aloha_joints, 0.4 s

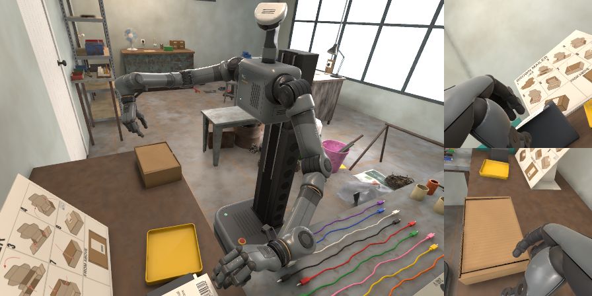R joints 60 46 -46 78 95 -83 -12, 613 -137 141, -41 -2 -91, 51 82 -25, 32, tips 17 13 123, 26 79 125, 6 44 75, -13 40 66. L joints -9 36 22 70 -27 30 61, 536 623 83, 82 8 -57, -56 -5 -82, 28, tips 17 -24 123, 26 -69 125, 6 -69 124, -13 -41 66. Torso joints 652. Base. Camera 687 891 614, -38 -78 -49, -91 41 4
[-0.154, 0.622, 0.378, 1.222, -0.465, 0.528, 1.073, 0.29, 0.017, -0.024, 0.123, 0.026, -0.069, 0.125, 0.006, -0.069, 0.124, -0.013, -0.041, 0.066, 1.053, 0.798, -0.795, 1.361, 1.658, -1.454, -0.202, 0.33, 0.017, 0.013, 0.123, 0.026, 0.079, 0.125, 0.006, 0.044, 0.075, -0.013, 0.040, 0.066, 0.652, 0.000, 0.000, 0.000]

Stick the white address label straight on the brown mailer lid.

[-0.056, 0.637, 0.341, 1.118, -0.456, 0.531, 1.043, 0.30, 0.017, -0.024, 0.123, 0.025, -0.069, 0.125, 0.006, -0.069, 0.124, -0.013, -0.041, 0.066, 1.053, 0.798, -0.795, 1.361, 1.659, -1.454, -0.202, 0.33, 0.017, 0.014, 0.124, 0.027, 0.080, 0.125, 0.006, 0.044, 0.074, -0.013, 0.040, 0.066, 0.652, 0.000, 0.000, 0.000]
